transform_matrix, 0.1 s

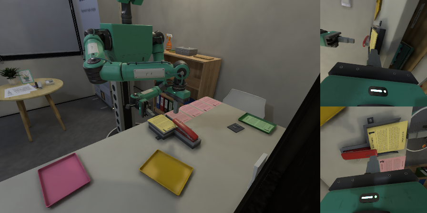R 694 -99 991, -1 0 -100, -100 -1 1, 0. L 539 -128 892, 100 0 -8, -8 0 -100, 0. Base. Camera 1116 -569 1361, -66 57 -49, 64 77 4
right matrix: 0.007 -1.000 -0.008 0.694 -1.000 -0.007 -0.002 -0.099 0.002 0.008 -1.000 0.991; gripper: 0.000
left matrix: 0.002 -0.084 0.996 0.539 -1.000 0.002 0.002 -0.128 -0.002 -0.996 -0.084 0.892; gripper: 0.000
base: 0.000 0.000 0.000

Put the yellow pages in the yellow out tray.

right matrix: 0.006 -1.000 -0.004 0.694 -1.000 -0.006 0.000 -0.095 0.000 0.004 -1.000 0.987
left matrix: 0.002 -0.085 0.996 0.536 -1.000 0.004 0.002 -0.128 -0.004 -0.996 -0.085 0.893; gripper: 0.026
